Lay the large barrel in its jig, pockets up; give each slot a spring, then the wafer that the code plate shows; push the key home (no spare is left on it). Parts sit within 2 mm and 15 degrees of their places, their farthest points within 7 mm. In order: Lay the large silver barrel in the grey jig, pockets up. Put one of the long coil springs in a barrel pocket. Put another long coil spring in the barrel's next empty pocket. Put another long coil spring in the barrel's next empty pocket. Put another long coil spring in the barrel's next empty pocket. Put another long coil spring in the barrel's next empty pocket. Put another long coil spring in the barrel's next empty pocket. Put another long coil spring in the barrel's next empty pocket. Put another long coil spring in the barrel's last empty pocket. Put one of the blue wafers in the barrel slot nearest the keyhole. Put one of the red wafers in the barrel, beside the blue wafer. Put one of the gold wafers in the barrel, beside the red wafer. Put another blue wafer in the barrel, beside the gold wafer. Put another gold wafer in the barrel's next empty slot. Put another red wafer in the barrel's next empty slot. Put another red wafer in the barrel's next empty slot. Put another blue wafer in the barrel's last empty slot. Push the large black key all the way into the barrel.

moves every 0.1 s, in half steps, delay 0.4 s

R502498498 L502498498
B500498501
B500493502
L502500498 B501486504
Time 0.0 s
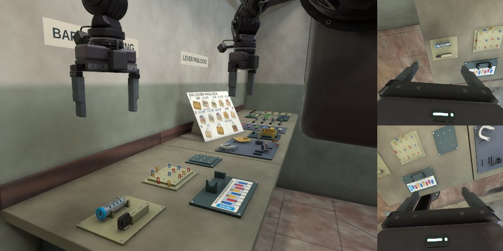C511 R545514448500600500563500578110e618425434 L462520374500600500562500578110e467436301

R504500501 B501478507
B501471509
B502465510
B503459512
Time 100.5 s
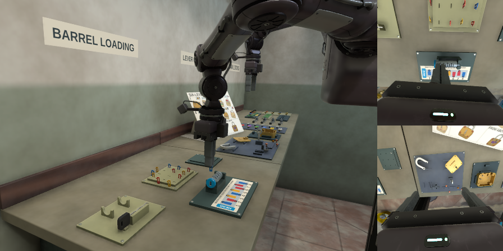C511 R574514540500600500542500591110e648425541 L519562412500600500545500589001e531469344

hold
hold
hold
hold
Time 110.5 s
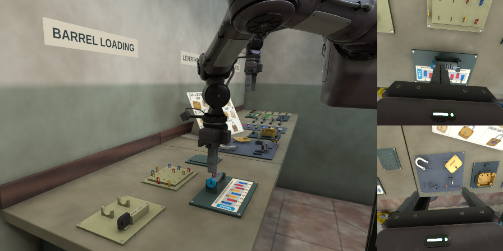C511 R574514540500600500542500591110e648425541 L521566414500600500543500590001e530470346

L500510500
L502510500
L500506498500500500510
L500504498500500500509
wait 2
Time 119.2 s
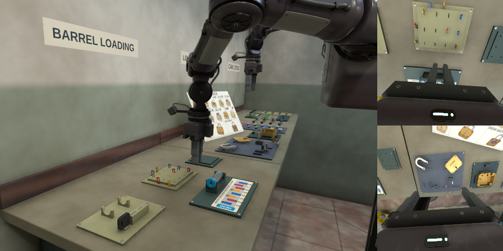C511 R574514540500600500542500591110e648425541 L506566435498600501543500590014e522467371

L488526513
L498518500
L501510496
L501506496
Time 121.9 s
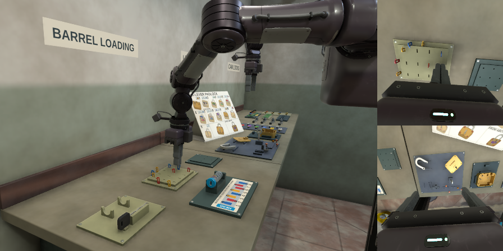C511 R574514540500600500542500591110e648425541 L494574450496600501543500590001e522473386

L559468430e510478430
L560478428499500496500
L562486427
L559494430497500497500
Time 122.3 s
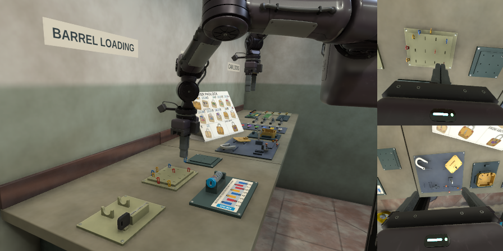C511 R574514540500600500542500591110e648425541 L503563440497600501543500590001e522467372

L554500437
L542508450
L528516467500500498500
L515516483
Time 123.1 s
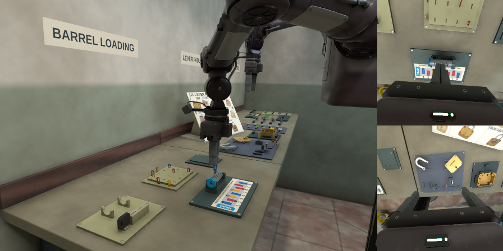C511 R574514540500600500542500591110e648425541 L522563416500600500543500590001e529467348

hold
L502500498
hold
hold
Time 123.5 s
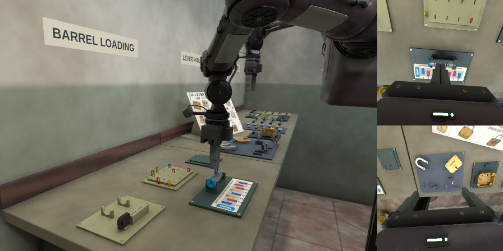C511 R574514540500600500542500591110e648425541 L522564416500600500543500590001e529467348

hold
L502500500
hold
L502500500
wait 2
L502500500
L504504499
hold
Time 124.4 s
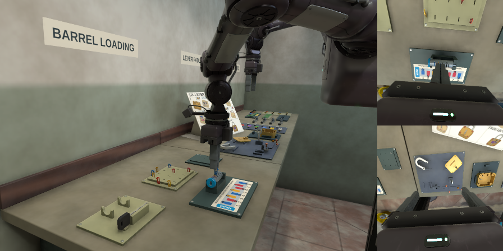C511 R574514540500600500542500591110e648425541 L522565416500600500543500590001e528467349

L502502500
L502500502
L502500502
L502502502
L500504500
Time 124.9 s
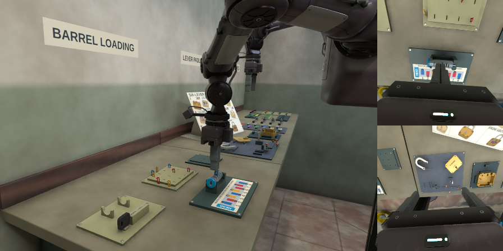C511 R574514540500600500542500591110e648425541 L523565416500600500543500590001e528467349

L498502500
L498500500
hold
hold
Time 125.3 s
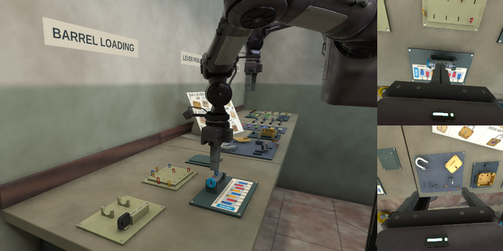C511 R574514540500600500542500591110e648425541 L523566417500600500543500590001e528468350

Re497510495 L502504500e500512500
L502510500
L500508500
L500504500500500500510
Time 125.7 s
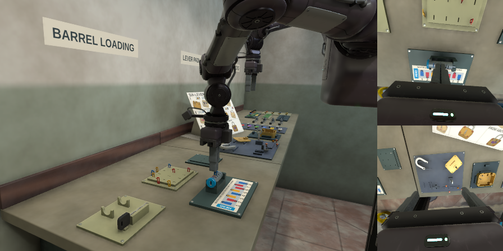C511 R574514540500600500542500591110e648425541 L522566417500600500543500590001e528468350

L500504500500500502509
hold
hold
L503498497
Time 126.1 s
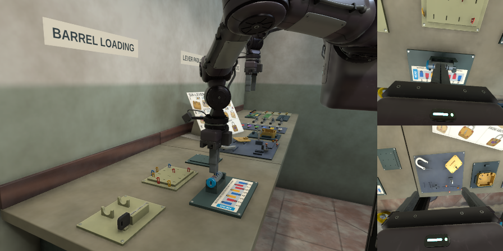C511 R574514540500600500542500591110e648426541 L522568417500600500543500590001e528470350

L503490497
L500482498
L484480503
L466484511500500498500
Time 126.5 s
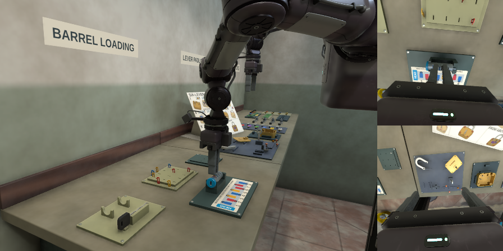C511 R574514540500600500542500591110e648426541 L522569417500600500543500590011e528470350

L443490518
L423498525500500498500
L414504527500500498500e481496555
L412508527500500498500e481496563
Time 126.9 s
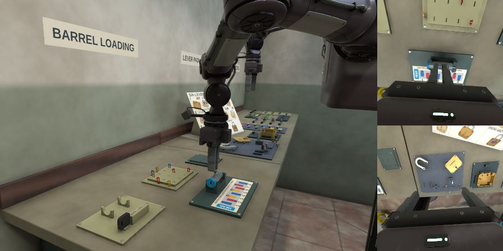C511 R574514540500600500542500591110e648426541 L519565418500600500543500590010e528469351

L412510527
L416516526498500500500
L420520525498500500500
L429524521500500500500
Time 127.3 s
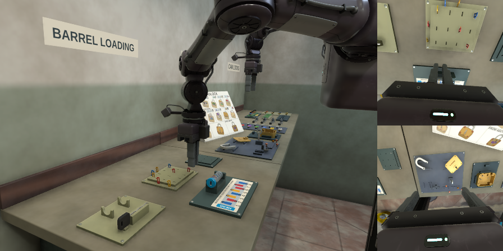C511 R574514540500600500542500591110e648426541 L502565423502600499543500590010e524468362

L448526513
L469526507
L488522501
L500516498500500500500
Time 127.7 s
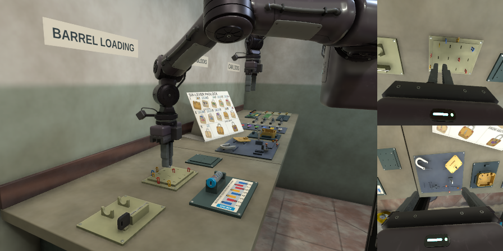C511 R574514540500600500542500591110e648426541 L483570430503600498543500590010e521472377

L503512497
hold
L502500498
hold
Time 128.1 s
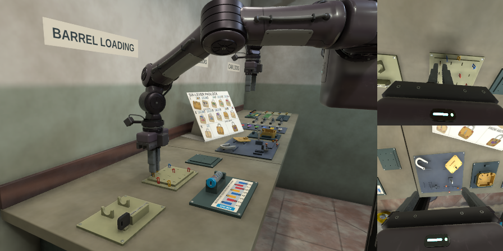C511 R574514540500600500542500591110e648426541 L477575431503600498543500590010e521475382

hold
L502498498500500500490
hold
hold
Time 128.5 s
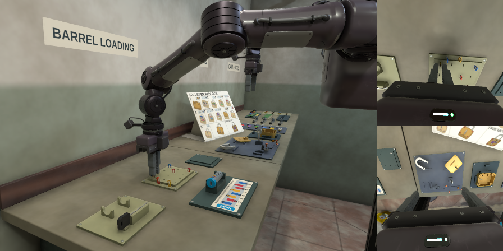C511 R574514540500600500542500591110e648426541 L477577431504600498543500590010e521476383

hold
hold
hold
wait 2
L502492500
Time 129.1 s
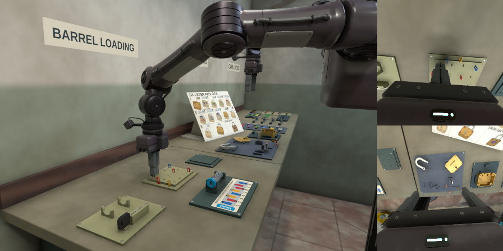C511 R574514540500600500542500591110e648426541 L477576431504600498543500590001e521476383

L502484500
L509472496
L525458491e499470476
L548452484500500502500
L575452476
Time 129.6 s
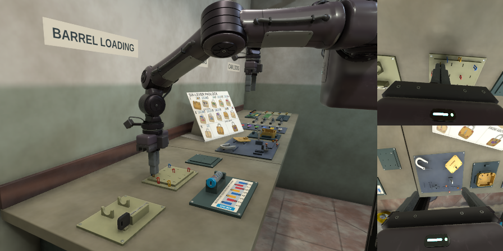C511 R574514540500600500542500591110e648426541 L477576431504600498543500590001e521476383

L590460470502500502500
L595472467
L598480469500500502500e516490439
L598486471e516492450
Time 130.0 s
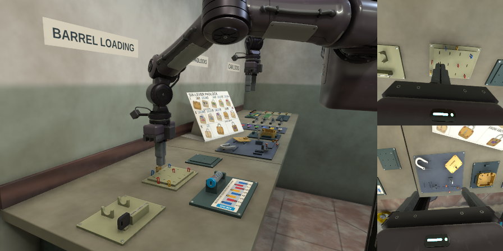C511 R574514540500600500542500591110e648426541 L487565429502600498543500590001e522468371

L596492471500500500500e516498452
L592500472500500500500e514506462
L575508478e509508476
L548516486502500500500
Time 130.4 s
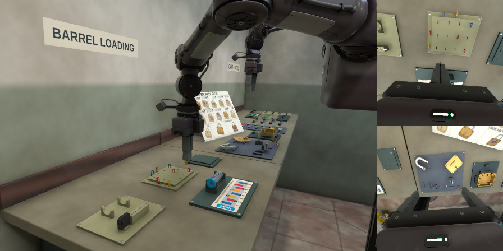C511 R574514540500600500542500591110e648426541 L505561423500600499543500590001e525466358

L527518492
L511514496
L502510498
hold
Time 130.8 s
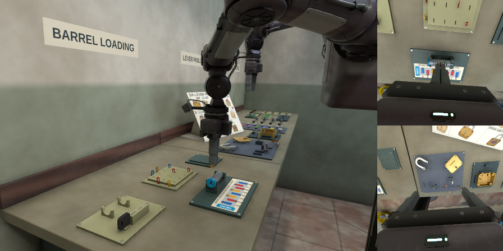C511 R574514540500600500542500591110e648426541 L524562417500600500543500590001e529468348

L502502500
hold
hold
L502498498
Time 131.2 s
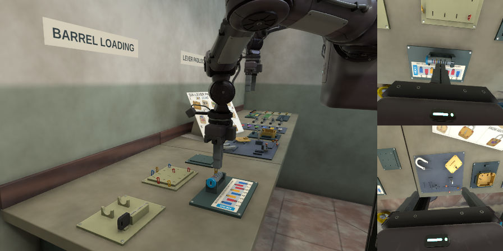C511 R574514540500600500542500591110e648426541 L525564417500600500543500590001e529469348

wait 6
L502502500
L502504500
L502504500
L502502502
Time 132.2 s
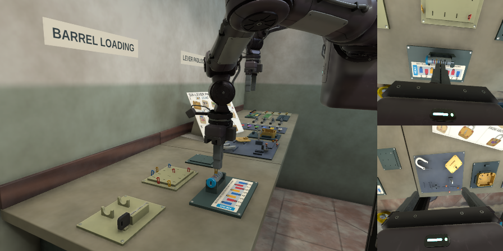C511 R574514540500600500542500591110e648426541 L525565417500600500543500590001e529469348

hold
L502500502
L504502499
L504502499
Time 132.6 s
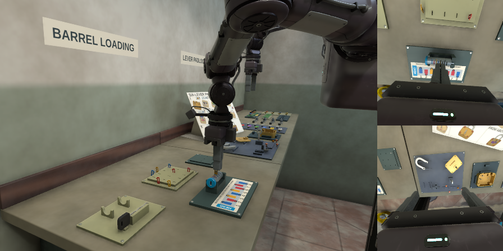C511 R574514540500600500542500591110e648426541 L525566417500600500543500590001e529469348

L505502497
hold
L505500497
hold
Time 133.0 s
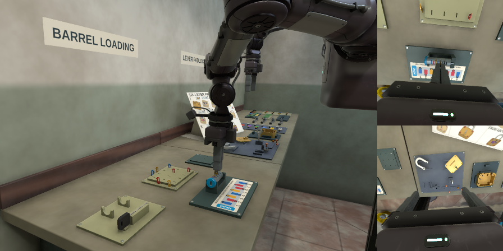C511 R574514540500600500542500591110e648426541 L525566417500600500543500590001e528470349

hold
L504506499
L502510500
L502510500
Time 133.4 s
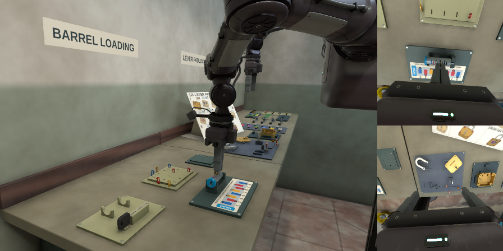C511 R574514540500600500542500591110e648426541 L525566417500600501543500590001e529470348

L504508499500500500510
L504504499500500500509
hold
hold
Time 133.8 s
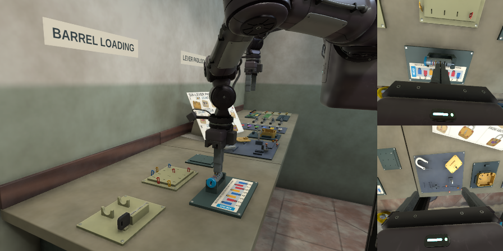C511 R574514540500600500542500591110e648426541 L525568417500600500543500590001e528470349

hold
L500498498
L500496498
L500490498
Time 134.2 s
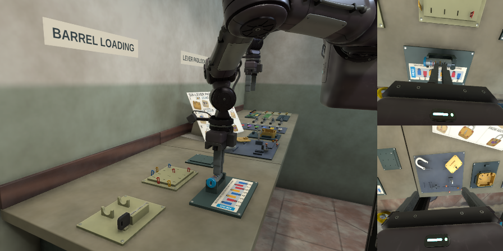C511 R574514540500600500542500591110e648426541 L526569417500600500543500590010e528471349

L500482500500500500503
L490480512
L480484529
L463492549500500502500e479488556
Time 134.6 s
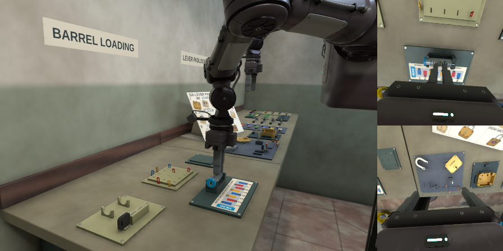C511 R574514540500600500542500591110e648426541 L525568417500600500543500590010e528471349

L448500564
L444508571501500504500
L446516571
L449524566503500503500
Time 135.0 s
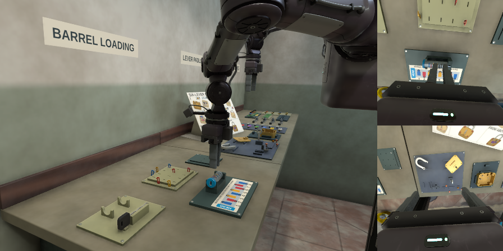C511 R574514539500600500542500591110e648426541 L522565422500600500543500590013e527469352

L455528557
L470528539
L482528522
L491524508500500502500
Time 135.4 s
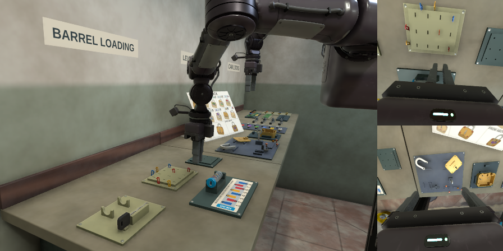C511 R574514540500600500542500591110e648425541 L508568439498600501543500590013e522471371

L498518500e501506512
L502510498e500498510
L502504498e501500506
Le499504504
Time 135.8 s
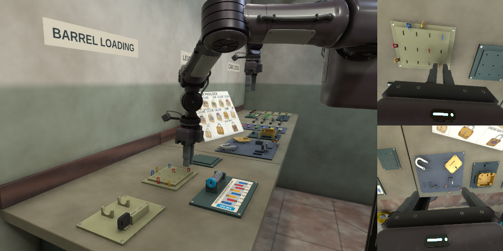C511 R574514540500600500542500591110e648426541 L503574446497600501543500590013e521474379

hold
hold
hold
L502498498500500500487
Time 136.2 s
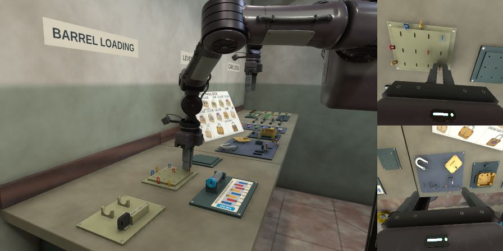C511 R574514540500600500542500591110e648426541 L503577446497600501543500590013e521474380

hold
hold
hold
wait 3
L502498498
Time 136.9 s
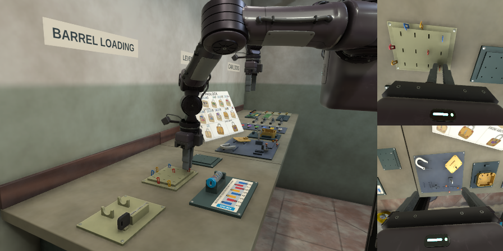C511 R574514540500600500542500591110e648426541 L503576446497600501543500590007e521475380

L502494498
L503488497
L503480495
L508466488
L518452480
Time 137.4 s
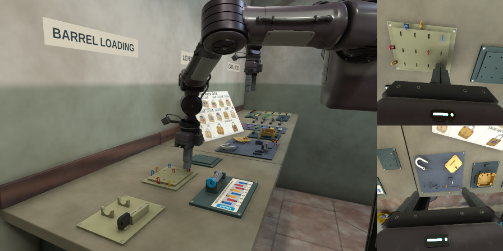C511 R574514540500600500542500591110e648426541 L503576446497600501543500590001e521475380

L532448460
L547452441500500498500
L556462429499500496500e512478434
L559474424499500496500
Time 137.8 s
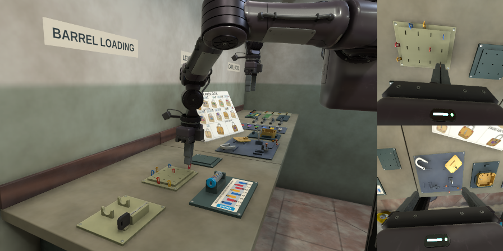C511 R574514540500600500542500591110e648426541 L504569444497600501543500590001e522471376

L554490429499500496500
L550502438497500497500
L536510458
L521518475
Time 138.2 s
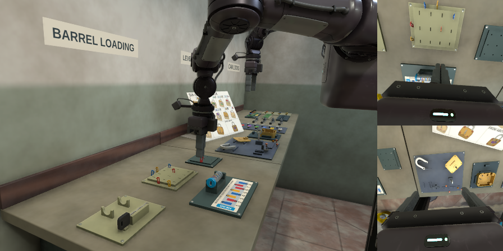C511 R574514540500600500542500591110e648426541 L514561431498600501543500590001e523467364

L510518488
L503512497
L500506500
hold
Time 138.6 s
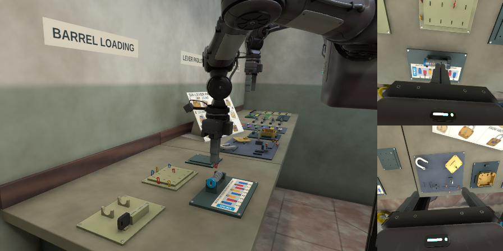C511 R574514540500600500542500591110e648425541 L523562420499600500543500590001e527468351

L502500498
hold
hold
L504502499
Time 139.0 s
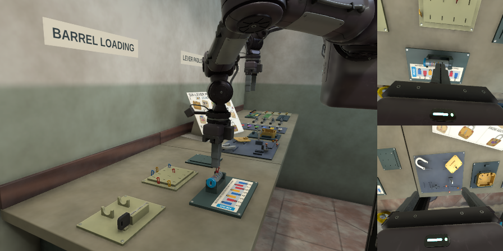C511 R574514540500600500542500591110e648425541 L524565419500600500543500590001e528469351

L504504499
hold
L502502500
L504502501
hold
L502500500
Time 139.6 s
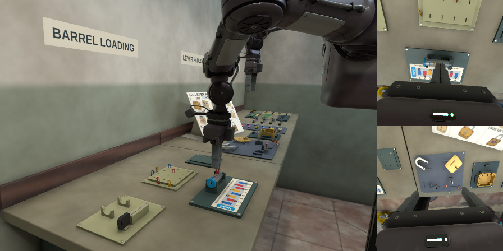C511 R574514540500600500542500591110e648425541 L524565419500600500543500590001e528469351

L500502500
L498502500
L498502500
L498500500
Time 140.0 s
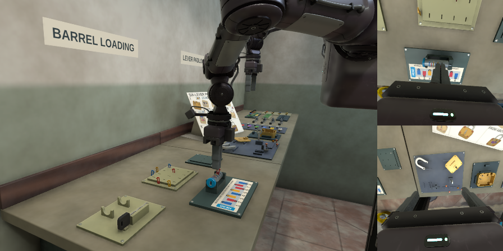C511 R574514540500600500542500591110e648425541 L524566419500600500543500590001e527470351

hold
hold
L502504500
L502510498
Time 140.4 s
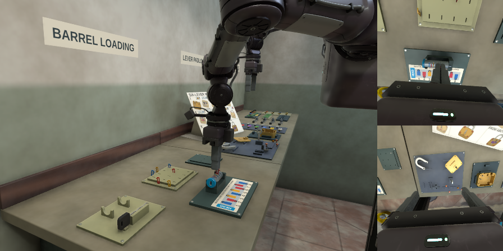C511 R574514540500600500542500591110e648425541 L524566420500600500543500590001e527470352

L502510498
L502506500500500500510
L502502500500500500509
hold
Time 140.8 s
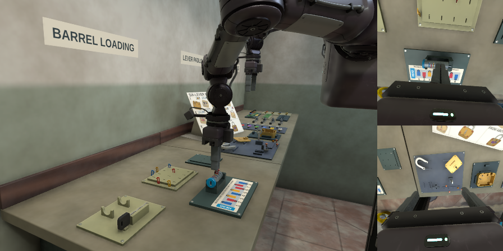C511 R574514540500600500542500591110e648425541 L524567420500600500543500590001e527471352

hold
hold
hold
L502498498
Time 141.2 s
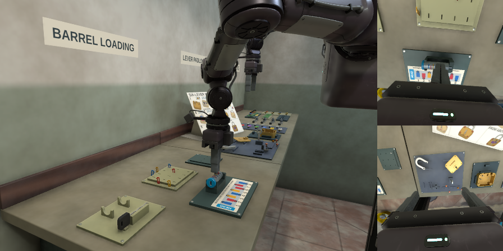C511 R574514540500600500542500591110e648425541 L524569420500600500543500590001e527471352

L502490498
L498482500500500500503
L486480511e495484513
L468482523
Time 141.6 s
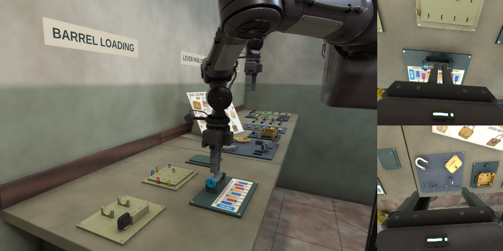C511 R574514540500600500542500591110e648425541 L524569420500600500543500590010e527471352

L445492538500500498500
L427502550
L420510556500500498500
L420516556500500498500e484506589
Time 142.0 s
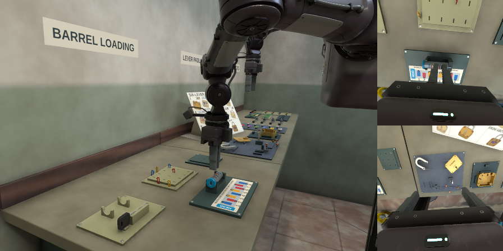C511 R574514540500600500542500591110e648426541 L521565421500600500543500590010e526469354

L423520553500500498500
L432524545
L451530531500500500500
L471530518
